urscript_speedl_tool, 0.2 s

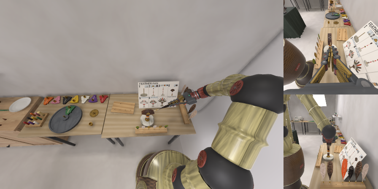R 237 653 407, -80 60 -4, -5 -1 100, 0. Base. Camera 939, 0 79 62, 100 0 0

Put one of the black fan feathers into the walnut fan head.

speedl(in_tool([-0.001, -0.001, 0.041, 0.00, 0.00, 0.00]), a=5)
rq_move(255)
set_base([0.000, 0.000, 0.00])
